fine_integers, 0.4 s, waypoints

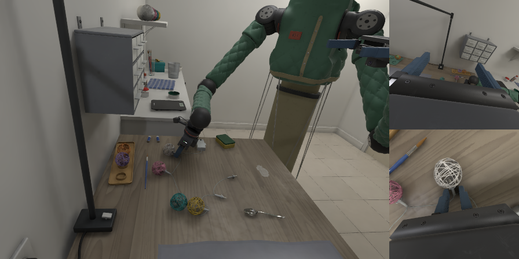R 850 -217 19, 18 -36 -91, -90 -44 0, 24. L 803 266 539, 70 -71 -7, -71 -70 5, 110. Camera 1479 322 557, -72 -53 -44, -62 78 10
84982,-21673,1897,24405,-15217,5211,2382,80334,26567,53945,18268,-7147,16631,11000

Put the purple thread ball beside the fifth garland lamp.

85099,-18566,6715,25765,-13331,5883,2382,80257,26586,53995,18270,-7158,16645,11000
